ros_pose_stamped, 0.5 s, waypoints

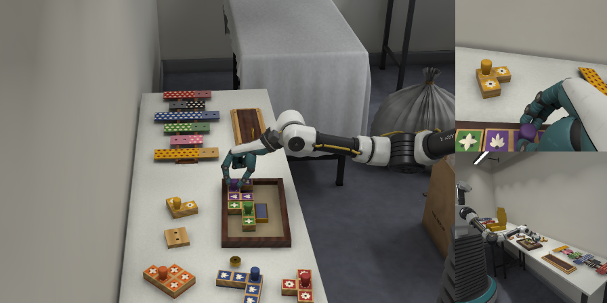R 589 -528 60, 33 27 -91, 84 -51 15, 15, tips 15 31 124, 23 61 125, 7 61 125, -11 42 56, -22 42 51. Base. Camera 836 898 1034, -13 -84 -52, -99 16 -1
pose: {position: {x: 0.5893, y: -0.5283, z: 0.0605}, orientation: {x: -0.843, y: -0.492, z: -0.215, w: 0.034}}
gripper: {position: 0.0146}
thumb: {thumb_x: 0.0146, thumb_y: 0.0313, thumb_z: 0.1239}
index: {index_x: 0.0234, index_y: 0.0606, index_z: 0.1248}
middle: {middle_x: 0.0066, middle_y: 0.0612, middle_z: 0.1248}
ring: {ring_x: -0.0105, ring_y: 0.0422, ring_z: 0.0561}
little: {little_x: -0.0219, little_y: 0.0416, little_z: 0.0509}
base: {forward: 0.0000, left: 0.0000, turn_left: 0.000}

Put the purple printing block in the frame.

pose: {position: {x: 0.5906, y: -0.5281, z: 0.0564}, orientation: {x: -0.843, y: -0.492, z: -0.215, w: 0.034}}
gripper: {position: 0.0005}
thumb: {thumb_x: 0.0147, thumb_y: 0.0324, thumb_z: 0.1239}
index: {index_x: 0.0235, index_y: 0.0607, index_z: 0.1248}
middle: {middle_x: 0.0065, middle_y: 0.0608, middle_z: 0.1248}
ring: {ring_x: -0.0103, ring_y: 0.0422, ring_z: 0.0561}
little: {little_x: -0.0215, little_y: 0.0415, little_z: 0.0511}
